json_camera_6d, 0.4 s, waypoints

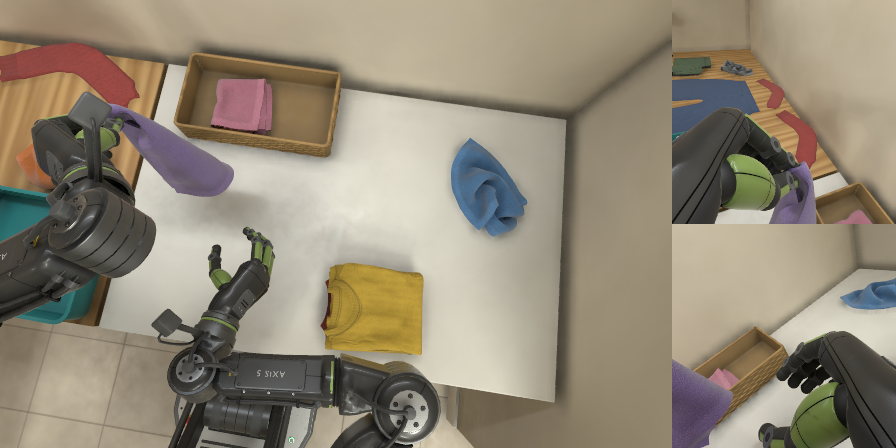R -181 34 652, -38 -64 67, 89 -44 8, 46, tips 15 16 124, 21 77 125, 4 77 125, -12 78 121, -27 80 109. L -293 -132 480, 6 -53 85, 97 24 8, 0, tips 15 -43 124, 23 -53 126, 4 -47 125, -13 -46 122, -27 -49 109. Base. Camera 897, 0 -19 -98
{"right": {"position": [-0.181, 0.034, 0.652], "rotation": [-0.249, -0.628, -0.737, 0.893, -0.444, 0.078], "gripper": 0.046, "thumb": [0.015, 0.016, 0.124], "index": [0.021, 0.077, 0.125], "middle": [0.004, 0.077, 0.125], "ring": [-0.012, 0.078, 0.121], "little": [-0.027, 0.080, 0.109]}, "left": {"position": [-0.293, -0.132, 0.480], "rotation": [0.245, -0.814, -0.527, 0.968, 0.239, 0.082], "gripper": 0.000, "thumb": [0.015, -0.043, 0.124], "index": [0.023, -0.053, 0.126], "middle": [0.004, -0.047, 0.125], "ring": [-0.013, -0.046, 0.122], "little": [-0.027, -0.049, 0.109]}, "base": [0.000, 0.000, 0.000]}

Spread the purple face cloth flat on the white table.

{"right": {"position": [-0.188, 0.034, 0.651], "rotation": [-0.218, -0.641, -0.736, 0.917, -0.393, 0.071], "gripper": 0.046, "thumb": [0.015, 0.016, 0.124], "index": [0.021, 0.077, 0.125], "middle": [0.004, 0.078, 0.125], "ring": [-0.012, 0.078, 0.121], "little": [-0.027, 0.080, 0.109]}, "left": {"position": [-0.287, -0.133, 0.480], "rotation": [0.174, -0.823, -0.540, 0.984, 0.157, 0.078], "gripper": 0.000, "thumb": [0.023, -0.088, 0.092], "index": [0.017, -0.020, 0.108], "middle": [0.005, -0.034, 0.118], "ring": [-0.013, -0.047, 0.122], "little": [-0.027, -0.050, 0.109]}, "base": [0.000, 0.000, 0.000]}
